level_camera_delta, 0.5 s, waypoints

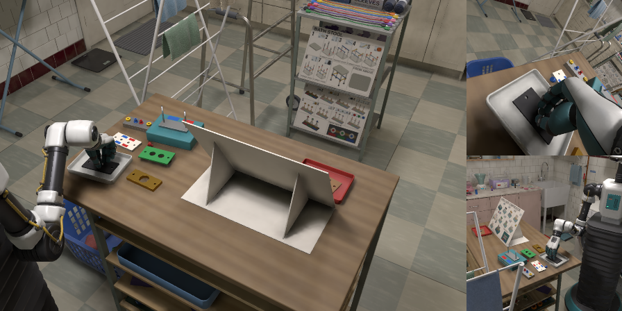R -438 968 1102, -1 100 0, 1 0 100, 11, tips 15 34 124, 22 61 125, 4 59 126, -12 55 122, -27 57 109. Base. Camera 993, 0 65 76, 100 1 0

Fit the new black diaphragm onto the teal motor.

R541455525500500500489t500505499i500496500m500499499r500500500l500500500
